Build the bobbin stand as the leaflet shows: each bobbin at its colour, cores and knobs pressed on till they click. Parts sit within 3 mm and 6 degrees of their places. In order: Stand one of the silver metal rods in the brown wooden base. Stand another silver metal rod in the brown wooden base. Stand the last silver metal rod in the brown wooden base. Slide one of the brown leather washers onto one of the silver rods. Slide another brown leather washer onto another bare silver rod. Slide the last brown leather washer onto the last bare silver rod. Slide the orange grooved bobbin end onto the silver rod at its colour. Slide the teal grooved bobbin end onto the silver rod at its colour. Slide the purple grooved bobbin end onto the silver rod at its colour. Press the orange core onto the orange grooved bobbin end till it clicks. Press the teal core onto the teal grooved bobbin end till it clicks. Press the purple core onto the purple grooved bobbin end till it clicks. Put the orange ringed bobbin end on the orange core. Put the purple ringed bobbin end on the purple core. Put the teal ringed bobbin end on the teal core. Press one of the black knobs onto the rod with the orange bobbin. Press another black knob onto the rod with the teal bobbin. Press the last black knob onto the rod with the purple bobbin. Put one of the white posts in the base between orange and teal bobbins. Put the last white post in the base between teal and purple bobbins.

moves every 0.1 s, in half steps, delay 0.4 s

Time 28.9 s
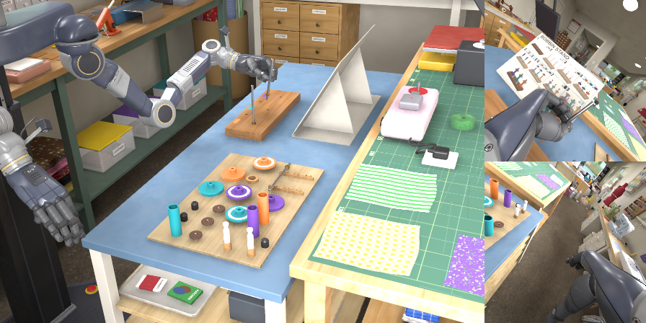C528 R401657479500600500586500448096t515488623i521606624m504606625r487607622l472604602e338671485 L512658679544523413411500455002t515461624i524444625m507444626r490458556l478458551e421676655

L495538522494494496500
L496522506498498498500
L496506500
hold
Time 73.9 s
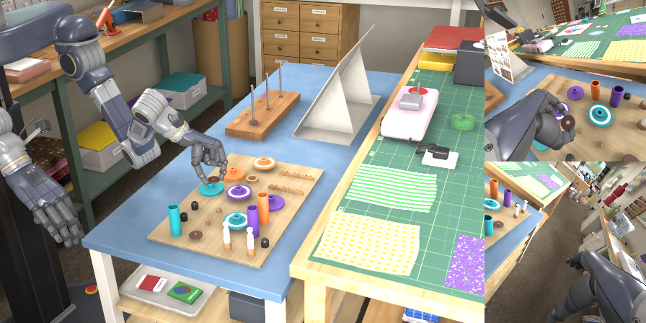C528 R401657479500600501586500448096t515488623i521606624m504606625r487607622l472604602e338671485 L475672560516594469412500453016t515475624i516434625m507455563r490458556l478458551e417681608

L524460598
L524462600
L524466600
L526468600
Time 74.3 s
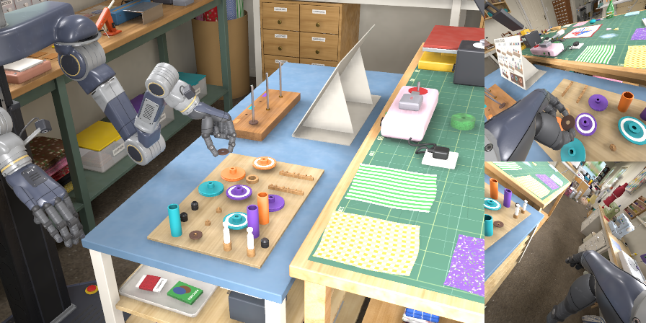C528 R401657479500600501586500448096t515488623i521606624m504606625r487607622l472604602e338671485 L480664578516594469412500453016t515475624i516434625m507455563r490458556l478458551e420681615

L526472602
L526474602
L524478602
L524480604
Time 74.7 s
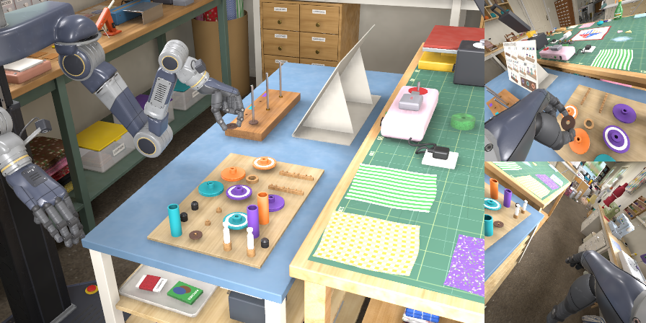C528 R401657479500600501586500448096t515488623i521606624m504606625r487607622l472604602e338671485 L487656603516594470412500453016t515475624i516434625m507455563r490458556l478458551e425678622

L526484604e517482549
L526486604
L526490604
L526492604
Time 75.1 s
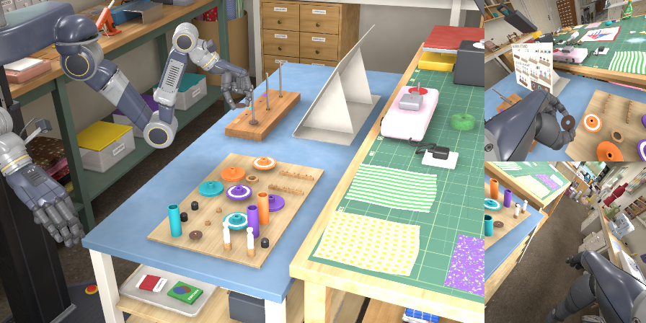C528 R401657479500600500586500448096t515488623i521606624m504606625r487607622l472604602e338671485 L493652625516594469412500453016t515475624i516434625m507455563r490458556l478458551e430675630

L524496604
L524498604500498500500
L526500604
L526500604
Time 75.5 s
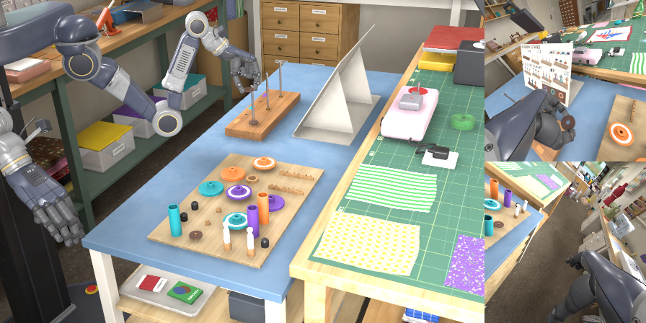C528 R401657479500600500586500448096t515488623i521606624m504606625r487607622l472604602e338671485 L498650645516594469412499453016t515475624i516434625m507455563r490458556l478458551e433671641

L524500604
L524500604
L524502602
L522504597
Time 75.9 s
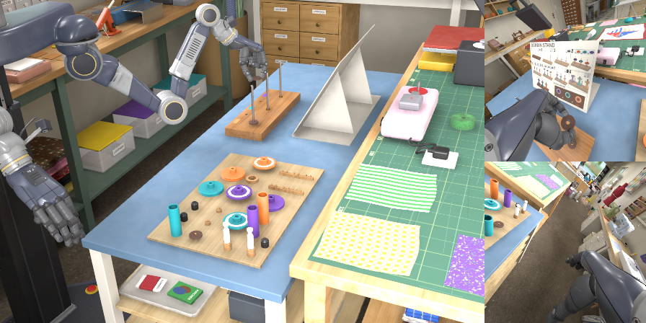C528 R401657479500600500586500448096t515488623i521606624m504606625r487607622l472604602e338671485 L504650668515594469412499453016t515475624i516434625m507455563r490458556l478458551e435665650

L516514571
L508528537
L503526512
hold
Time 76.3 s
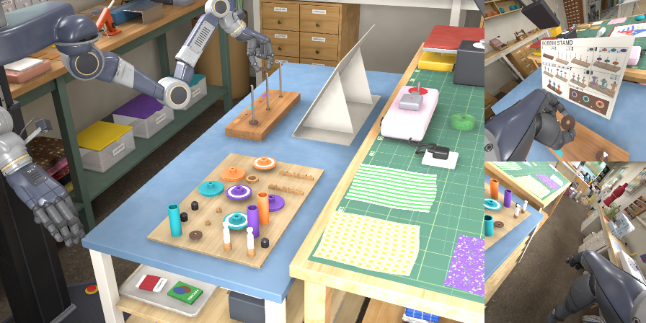C528 R401657479500600500586500448096t515488623i521606624m504606625r487607622l472604602e338671485 L510651690515594469412499453016t515475624i516434625m507455563r490458556l478458551e436657660

hold
hold
hold
hold
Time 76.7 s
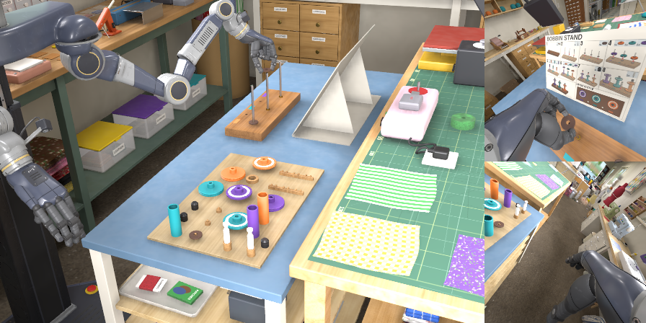C528 R401657479500600500586500448096t515488623i521606624m504606625r487607622l472604602e338671485 L511656695516594469412499452016t515475624i516434625m507455563r490458556l478458551e435657661

L496498498
L494496496
hold
hold
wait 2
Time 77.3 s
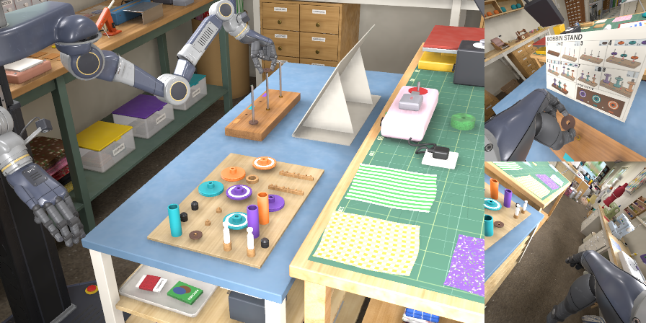C528 R401657479500600500586500448096t515488623i521606624m504606625r487607622l472604602e338671485 L511656695516594470412499452016t515475624i516434625m507455563r490458556l478458551e435658661

L498498500
hold
Lt502489497r500499500
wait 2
L498504500
L500512498
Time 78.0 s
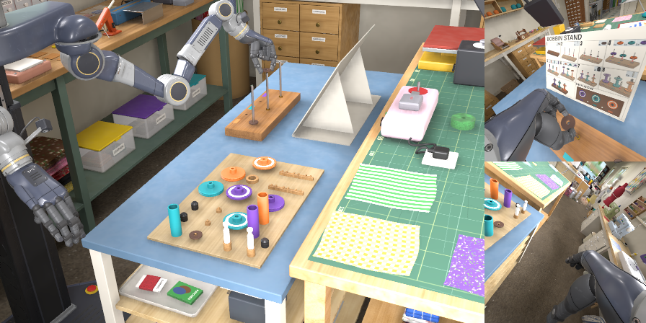C528 R401657479500600500586500448096t515488623i521606624m504606625r487607622l472604602e338671485 L511656695516594469412499452016t515475624i516434625m507455563r490458556l478458551e435658661

L500518498
L498522500
L496538500
L498558500
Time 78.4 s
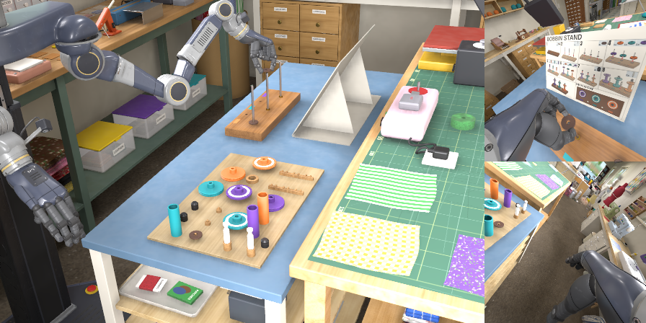C528 R401657479500600500586500448096t515488623i521606624m504606625r487607622l472604602e338671485 L511657695516594469412499452015t517475624i516434625m507455563r490457556l478458551e435658661

L498580498
L498594500
L496588500t500489498
L498572500500500500500
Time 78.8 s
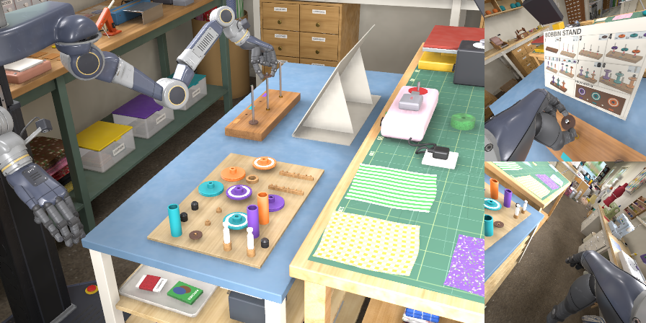C528 R401657479500600500586500448096t515488623i521606624m504606625r487607622l472604602e338671485 L511666695516594470412499452015t517475624i516434625m507455563r490457556l478458551e432663659

L498550498
L496532498
L498514500
L498504500
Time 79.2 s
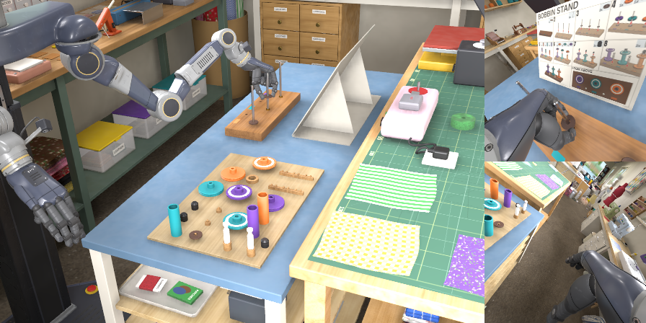C528 R401657479500600500586500448096t515488623i521606624m504606625r487607622l472604602e338671485 L511685695515594469412499453016t516475624i516434625m507455563r490457556l478458551e427671655

hold
hold
Lt500494499i501505499
Lt500499500i500500501
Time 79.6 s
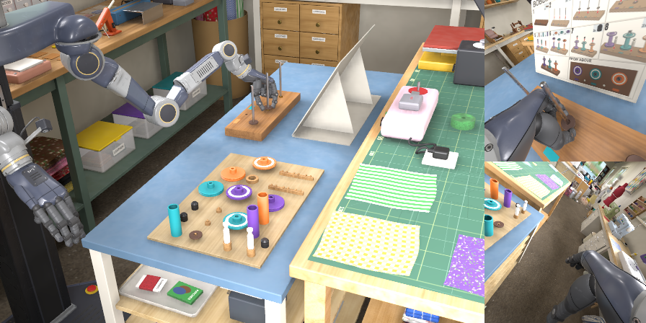C528 R401657479500600500586500448096t515488623i521606624m504606625r487607622l472604602e338671485 L511689695515594469412499452016t516475624i516434625m507455563r490457556l478458551e426672654

Lt500501500i500498500
Lt500503500i500497500
Lt500504500i500496500
Lt500506500i500492500m500501503r500501502l500501501
Lt499504500i499490500m500501506r500500504l501503503
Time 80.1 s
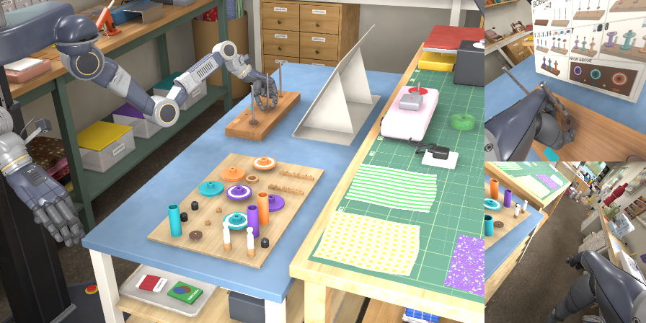C528 R401657479500600500586500448096t515488623i521606624m504606625r487607622l472604602e338671485 L511689695516594469412499452017t516476624i516433626m507455563r490457556l478458551e426672654

Li499491500m500500507r500501504l501502505
Li499494500m500500506r500503504
Lm500500505r500502504l500500502
Lm500500504r500501505l500500502
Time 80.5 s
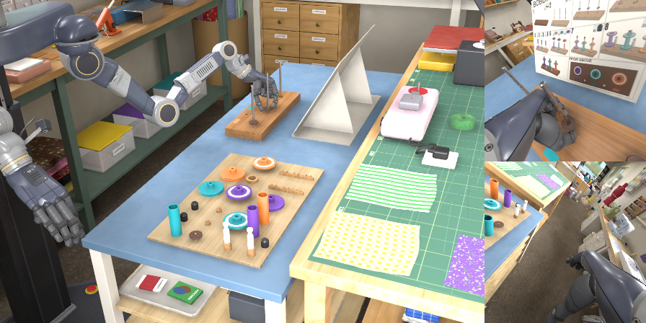C528 R401657479500600500586500448096t515488623i521606624m504606625r487607622l472604602e338671485 L511689695515594469412499452024t516481624i516428626m507456564r490458557l478459551e426672654

L498498500
L498484500i500499500l500500502e499494510
L498462500e507488514
L498432500i500502500l500500502
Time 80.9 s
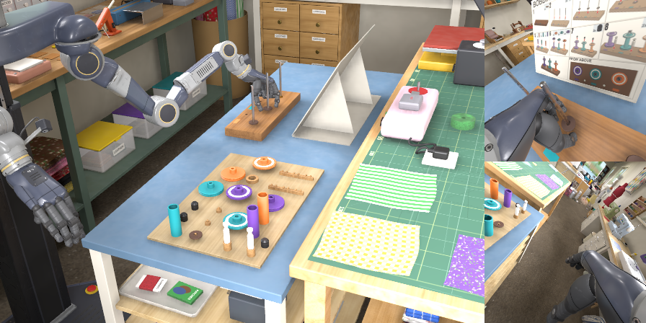C528 R401657479500600500586500448096t515488623i521606624m504606625r487607622l472604602e338671485 L511689695516594469412499452029t515483624i515422625m507456573r490460564l478461556e426672654

L496408498i500503500
L494392492500502500500i500503500l501500501
L489392481500506500500
L480404461500510500500
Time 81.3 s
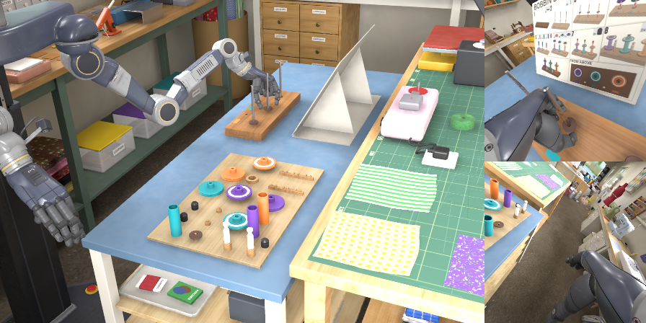C528 R401657479500600500586500448096t515488623i521606624m504606625r487607622l472604602e338671485 L511684695515594469412499452029t515483624i515421625m507456574r490460566l478461558e427670656

L468420438500516500500
L459444419500520500500
L455468405498522500500
L454488399498524502500
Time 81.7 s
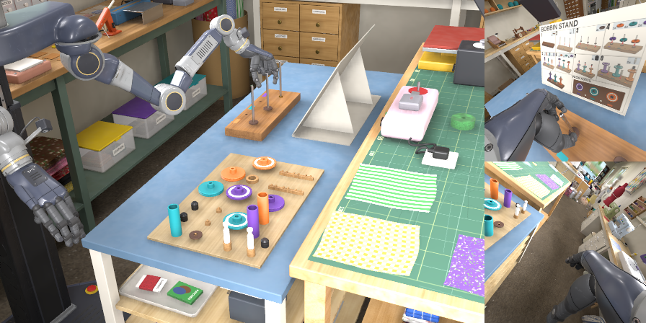C528 R401657479500600500586500448096t515488623i521606624m504606625r487607622l472604602e338671485 L509660690515594469410499456028t515483624i515424625m507456574r490460566l479461559e433662659

L452496399500524502500
L450500399500524500500
L450500399498526500500e486528471
L454500399498526502500e476526495
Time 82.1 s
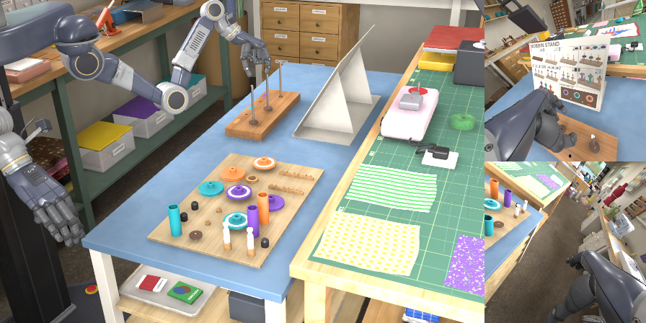C528 R401657479500600500586500448096t515488623i521606624m504606625r487607622l472604602e338671485 L501651674511594467405500468028t515483624i515424625m507456574r490460566l479461559e434665654

L456504397498524502500e467524514
L456508397498524500500e469522512
L458510395498524500500e478520499
L462512394498524500500e482516495
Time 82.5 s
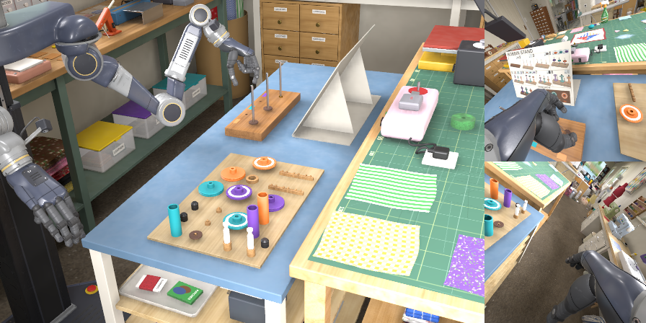C528 R401657479500600500586500448096t515488623i521606624m504606625r487607622l472604602e338671485 L491651652505594467401500485028t515483624i515424625m507456574r490460566l479461559e430671649

L464514394498524500500e482512503
L466516396498524500500e485506511
L468520396498524500500e489502515
L470524394498524502500e496502506
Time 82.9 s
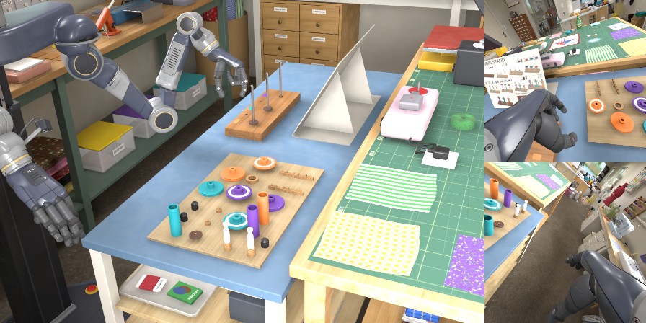C528 R401657479500600500586500448096t515488623i521606624m504606625r487607622l472604602e338671485 L481653626498594466400500505028t515483624i515424625m507456574r490460566l479461559e425675650

L474526394498524502500e501504482
L476526392498522500500e502508466
L478528395498522498500e504510462
L480530397498522498500e506508464
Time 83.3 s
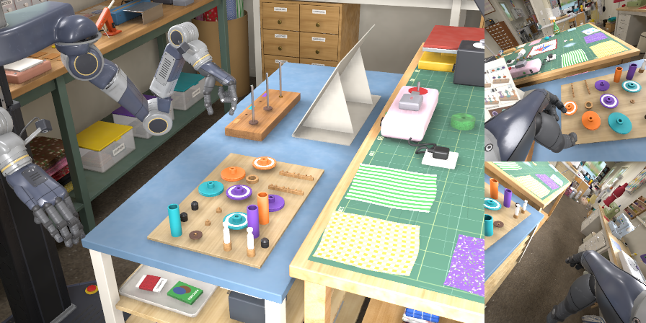C528 R401657479500600500586500448096t515488623i521606624m504606625r487607622l472604602e338671485 L475657606493594467402500520028t515483624i515424625m507456574r490460566l479461559e422676652

L484534397498522500500
L486536397498520500500
L486536397500520500500
L486536397500520498500
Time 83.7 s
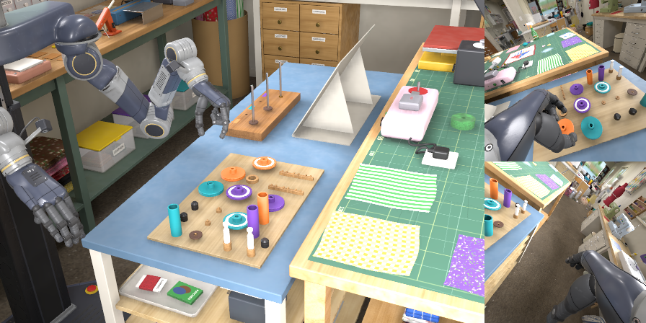C528 R401657479500600500586500448096t515488623i521606624m504606625r487607622l472604602e338671485 L470663583487594469407500537028t515483624i515424625m507456574r490460566l479461559e424678645

L488536397498520498500
L488538399498520500500
L488538399498520500500
L490536399498520498500
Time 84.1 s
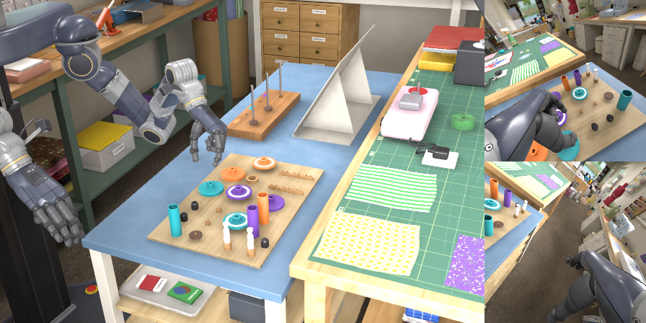C528 R401657479500600500586500448096t515488623i521606624m504606625r487607622l472604602e338671485 L467672557481594472415499553028t515483624i515424625m507456574r490460566l479461559e426678636

L490534401498520498500
L491532417498516498500
L493526442498512498500
L496516468
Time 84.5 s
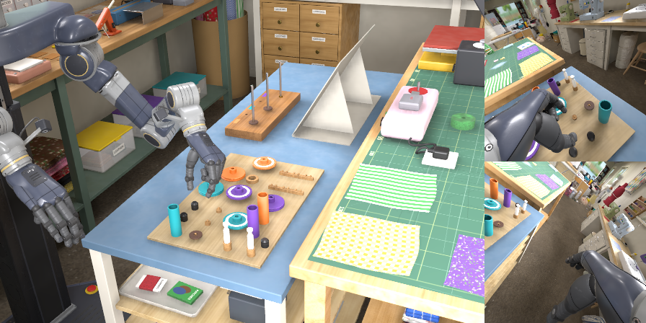C528 R401657479500600500586500448096t515488623i521606624m504606625r487607622l472604602e338671485 L464681535477594475425499566028t515483624i515424625m507456574r490460566l479461559e430675626

L499506490498502500500
L500500500
hold
hold
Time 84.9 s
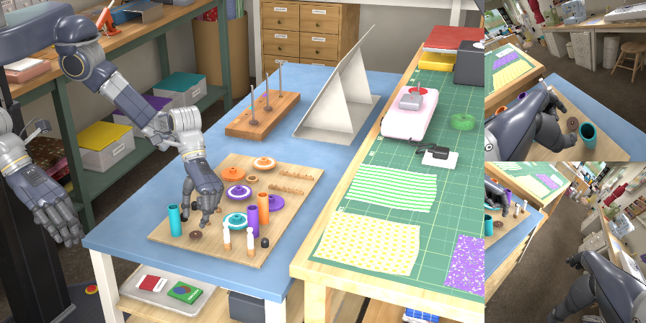C528 R401657479500600500586500448096t515488623i521606624m504606625r487607622l472604602e338671485 L463687521475594477431500573028t515483624i515424625m507456574r490460566l479461559e431673618

hold
hold
L500498506
hold
L500500504
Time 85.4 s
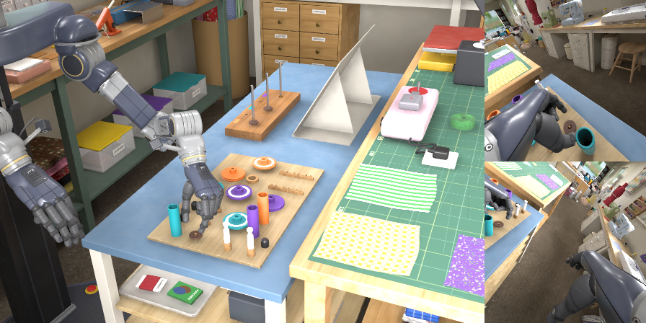C528 R401657479500600500586500448096t515488623i521606624m504606625r487607622l472604602e338671485 L463687521475594477432500573028t515483624i515424625m507456574r490460566l479461559e431673618

hold
hold
L500514500
L500530500
L498536502
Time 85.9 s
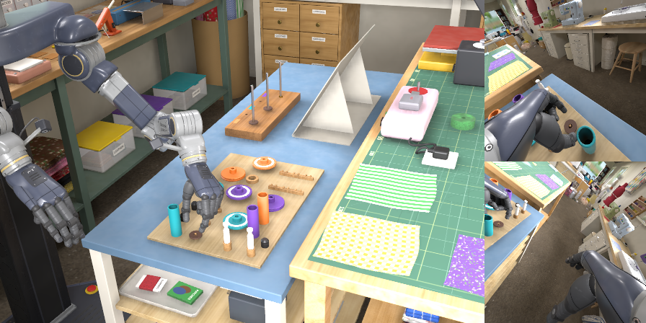C528 R401657479500600500586500448096t515488623i521606624m504606625r487607622l472604602e338671485 L463687521475594476432500573028t515483624i515424625m507456574r490460566l479461559e431673618

L498530502
L498516502
hold
Lt500499500
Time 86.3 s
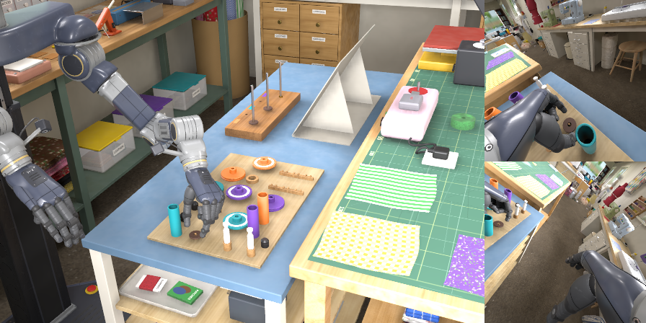C528 R401657479500600501586500448096t515488623i521606624m504606625r487607622l472604602e338671485 L463693521475594477432500573028t515483624i515424625m507456574r490460566l479461559e429675619

Lt500496500i500504500
Lt500495500i500505500
Li500505500
Lt500496500i500505500
Lt500496500i500505500
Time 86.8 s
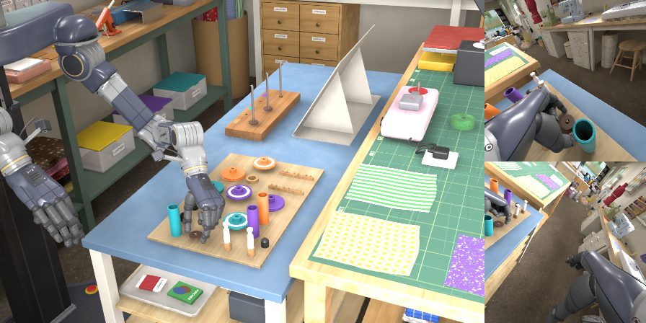C528 R401657479500600500586500448096t515488623i521606624m504606625r487607622l472604602e338671485 L463695521475594477432500573025t515481624i515426625m507456574r490460566l479461559e428676619

Lt499496500i500505500
Lt499495500i500505500
Lt499498500i500502500
Lt500494498i501506498m500500499r500500499
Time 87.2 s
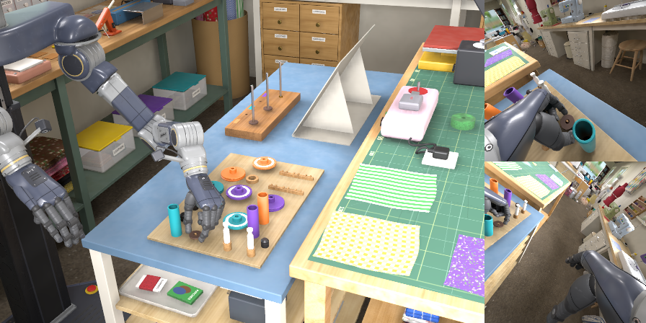C528 R401657479500600500586500448096t515488623i521606624m504606625r487607622l472604602e338671485 L463695521475594477432500573019t516478625i515431626m507456574r490460566l479461559e428676619

L500500502t500490497i501510497m500500497r500500497l500500497
Lt501488497i502511497
Lt501492498i501507498m500500497r500500497l501500497
Lt500495499i500504499m500500497r500500497l501499498
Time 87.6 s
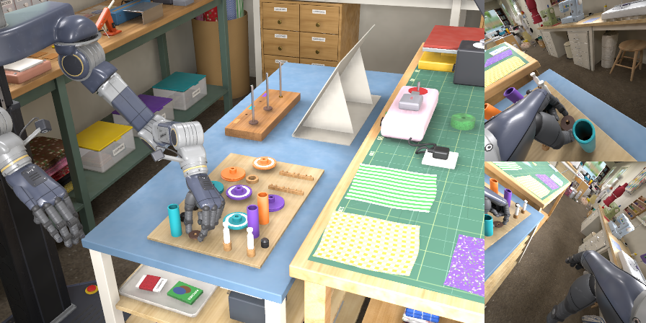C528 R401657479500600500586500448096t515488623i521606624m504606625r487607622l472604602e338671485 L463695521475594477432500573017t515476625i515433626m507456574r490460566l479461559e428676619

Li500504499m500500497l500499498
L498496502m500500497r500499498
L498486502
L500476502
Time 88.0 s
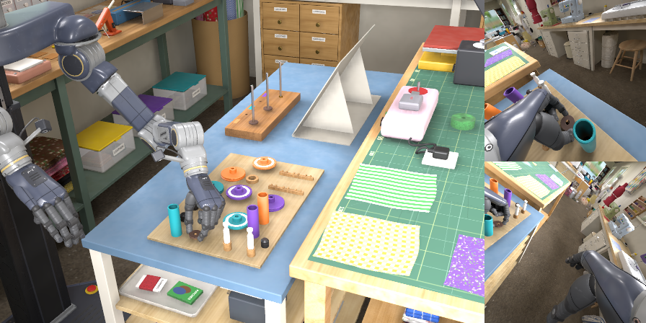C528 R401657479500600501586500448096t515488623i521606624m504606625r487607622l472604602e338671485 L463695521475594477432500573016t515476624i515434625m507456570r490460562l479461556e428676619

L500464502
L498458500
L498460500
L498468502
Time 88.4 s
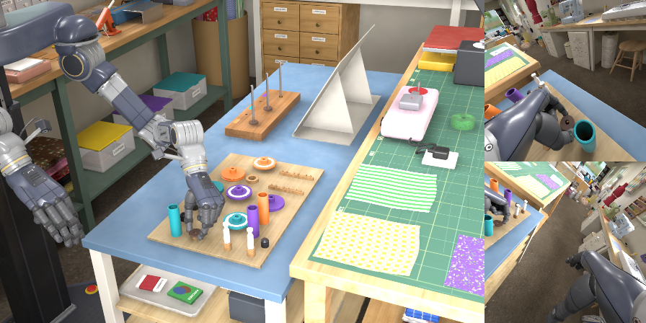C528 R401657479500600500586500448096t515488623i521606624m504606625r487607622l472604602e338671485 L463692521475594476431500573016t515476624i515433625m507456567r490459560l479460554e429675619

L500480502
L500492502
hold
hold
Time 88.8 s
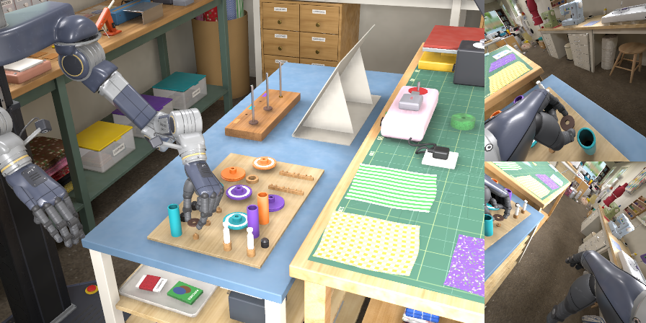C528 R401657479500600500586500448096t515488623i521606624m504606625r487607622l472604602e338671485 L463684521475594476431500573016t515476624i515433625m507456567r490459560l479460554e432672617

L505488522500496500500e505498514
L511476547500490500500e502500528
L520470573500482500500
L525468594500478500500
L528466602500476500500t501495500i501506499
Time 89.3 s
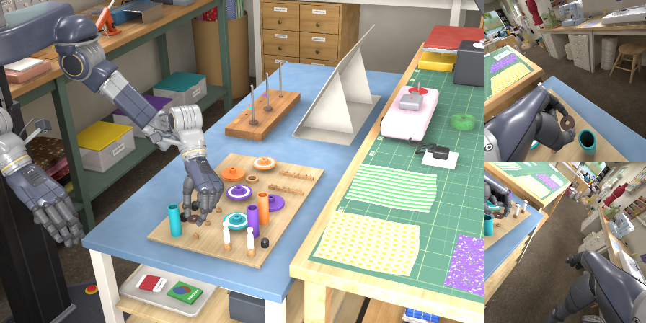C528 R401657479500600501586500448096t515488623i521606624m504606625r487607622l472604602e338671485 L463683521475594477431500573016t515476624i515433625m507456567r490459560l479460554e433672618

L528466604500476500500t501494499i501507498m500500499r499499499l500500499
L530466604502476502500t501492499i501508498m500500498r499499498l500499498
L530466604502476502500t501491498i501509498m500499497r500499498e498500542
L528466604502476500500t501490498i501509498r500499498l500499498e500498542
